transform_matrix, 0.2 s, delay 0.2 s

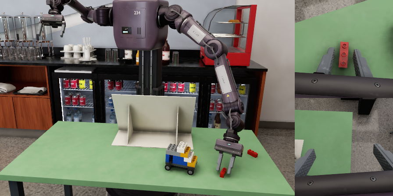R 345 -393 546, 60 28 -75, 46 -89 4, 110. L 422 597 22, 59 -5 -81, -9 -100 0, 35. Base. Camera 1428 721 633, -86 -42 -29, -44 90 1
right matrix: 0.655 0.458 0.601 0.345 0.368 -0.888 0.275 -0.393 0.659 0.041 -0.751 0.546; gripper: 0.110
left matrix: 0.805 -0.090 0.586 0.422 -0.075 -0.996 -0.050 0.597 0.589 -0.003 -0.808 0.022; gripper: 0.035
base: 0.000 0.000 0.000

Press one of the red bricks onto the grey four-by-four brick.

right matrix: 0.655 0.458 0.601 0.345 0.368 -0.888 0.275 -0.393 0.660 0.041 -0.750 0.546
left matrix: 0.805 -0.090 0.586 0.422 -0.075 -0.996 -0.050 0.596 0.589 -0.004 -0.808 0.022; gripper: 0.009
